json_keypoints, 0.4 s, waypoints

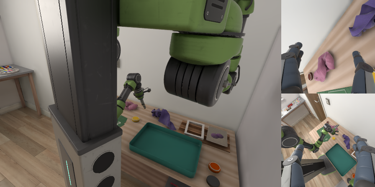R 343 5 1420, 9 74 -67, 95 -27 -17, 126, tips 0 -75 146, 12 74 147, -12 74 147. L 495 357 907, 68 33 -65, -33 -65 -68, 126, tips 0 75 145, 12 -74 147, -12 -74 147. Base. Camera -249 -379 1412, 64 66 -41, 74 -67 6
{"right": {"points": [331.8, -83.4, 1500.5, 273.4, 25.0, 1432.7, 411.7, -14.8, 1407.5], "thumb": [0.0, -75.0, 145.6], "index": [11.5, 73.6, 146.7], "middle": [-11.5, 73.6, 146.7]}, "left": {"points": [412.9, 317.1, 984.7, 470.7, 309.4, 856.9, 519.4, 404.4, 956.6], "thumb": [0.0, 75.2, 145.4], "index": [11.5, -74.1, 146.5], "middle": [-11.5, -74.1, 146.5]}, "base": [0.0, 0.0, 0.000]}

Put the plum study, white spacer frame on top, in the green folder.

{"right": {"points": [331.2, -82.5, 1500.8, 272.9, 25.8, 1432.9, 411.2, -14.1, 1407.8], "thumb": [0.0, -74.0, 145.9]}, "left": {"points": [412.3, 317.7, 984.9, 470.2, 309.7, 857.2, 518.9, 404.8, 956.8]}, "base": [25.0, -8.7, -0.090]}
